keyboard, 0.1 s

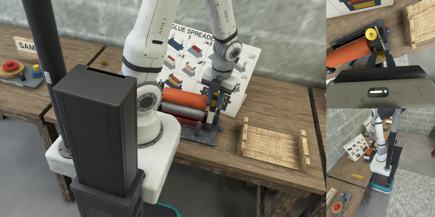R 222 636 748, 0 100 0, 83 0 -55, 27. Base. Camera 794, 4 67 74, 100 -6 0

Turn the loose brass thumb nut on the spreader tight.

> e1 z15
